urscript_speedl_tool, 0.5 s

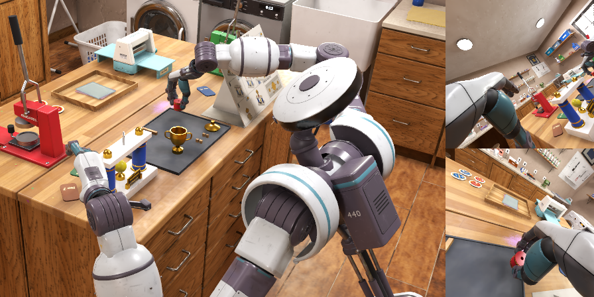R -87 1015 2054, 0 100 0, -65 0 76, 28, tips 22 33 152, 34 80 155, 9 83 154. L -286 858 1272, -38 66 65, 33 75 -57, 119, tips 21 14 152, 30 -130 154, 6 -130 154. Base. Camera 1081, 4 51 86, 100 -8 0

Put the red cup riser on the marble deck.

speedl(in_tool([0.152, -0.099, -0.116, 0.00, -0.01, -0.14]), a=5) # right
rq_move(227) # right
set_thumb([0.000, 0.000, 0.000]) # right
set_index([0.000, 0.000, 0.000]) # right
set_middle([0.000, 0.000, 0.000]) # right
speedl(in_tool([0.000, 0.000, 0.000, 0.00, 0.00, 0.00]), a=5) # left
rq_move(0) # left
set_thumb([0.000, 0.000, 0.000]) # left
set_index([0.000, 0.000, 0.000]) # left
set_middle([0.000, 0.000, 0.000]) # left
set_base([0.000, 0.000, 0.000])
